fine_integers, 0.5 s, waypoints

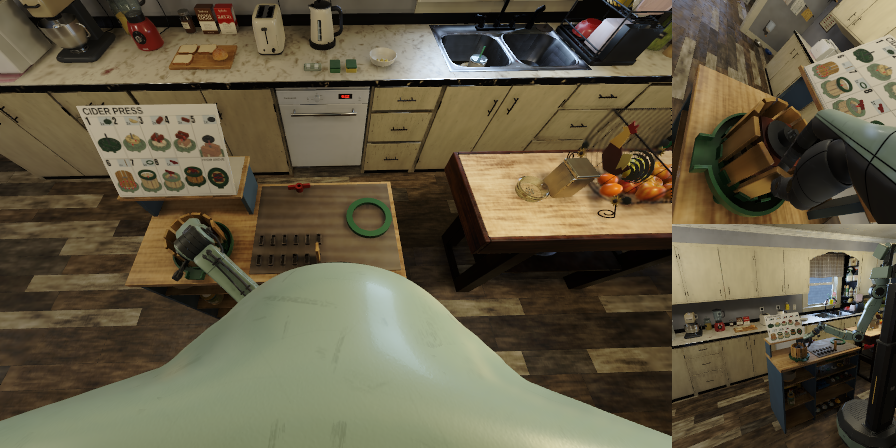R 449 457 964, 18 -5 -98, 58 81 7, 0, tips 19 44 149, 21 69 150, 8 54 76, -14 52 67. Base. Camera 96 2 1743, 50 1 -87, 3 -100 0
44886,45711,96366,9121,28098,153,0,1912,4365,14868,2146,6923,15049,839,5432,7597,-1359,5209,6700,0,0,0

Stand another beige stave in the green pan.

44929,44211,99366,9121,28098,152,1005,1905,3553,14879,2058,7695,15053,839,5333,7949,-1359,4959,7250,0,-2,9
